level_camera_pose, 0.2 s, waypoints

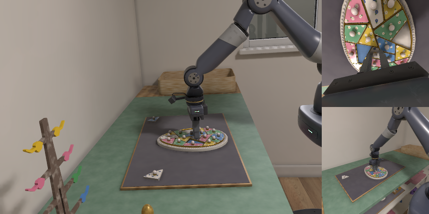R 101 442 1107, 0 100 0, -3 0 100, 24. Base. Camera 484, -2 28 96, 100 8 0
R525610527500600500497500600024 B500500500

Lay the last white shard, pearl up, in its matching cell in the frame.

R525609527
